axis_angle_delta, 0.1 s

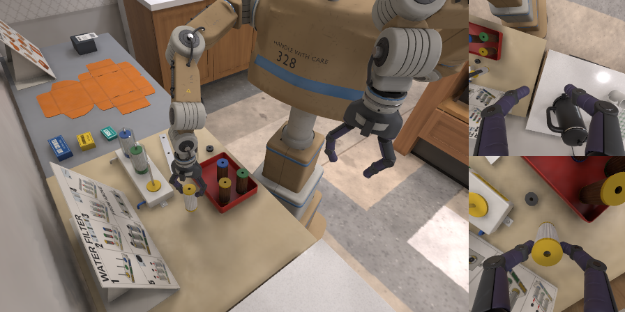R 470 -160 125, 0 0 -100, -35 94 0, 34, tips 0 -25 146, 0 25 146. L 406 238 462, 0 0 -100, -1 100 0, 54, tips 0 35 146, 0 -35 147. Base. Camera 871 255 888, -58 -37 -72, -56 82 4

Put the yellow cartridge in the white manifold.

right position: 0.1 -0.8 0.9; gripper: 1.9; thumb: 0.0 2.2 -0.8; index: 0.0 -3.2 -1.3
left position: 0.0 0.0 0.0; gripper: 5.4; thumb: 0.0 0.0 0.0; index: 0.0 0.0 0.0
base: 0.0 0.0 0.0
